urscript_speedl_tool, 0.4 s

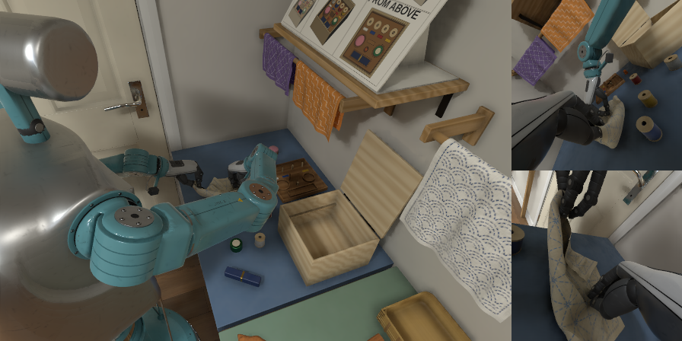R -54 793 802, -1 100 1, -70 -2 71, 0, tips 13 47 121, 22 53 124, 3 56 124. L -187 719 729, 27 95 16, -82 31 -48, 0, tips 13 -47 123, 22 -50 126, 4 -50 126. Base. Camera 807, 1 67 75, 100 -2 0

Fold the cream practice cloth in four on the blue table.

speedl(in_tool([-0.002, -0.014, -0.048, 0.00, 0.00, 0.05]), a=5) # right
rq_move(255) # right
set_thumb([0.000, 0.000, 0.000]) # right
set_index([0.000, 0.000, 0.000]) # right
set_middle([0.000, -0.002, -0.002]) # right
speedl(in_tool([0.000, 0.000, 0.000, 0.00, 0.00, 0.00]), a=5) # left
rq_move(255) # left
set_thumb([0.000, 0.000, 0.000]) # left
set_index([0.000, 0.000, 0.000]) # left
set_middle([0.000, 0.000, 0.000]) # left
set_base([0.000, 0.000, 0.000])
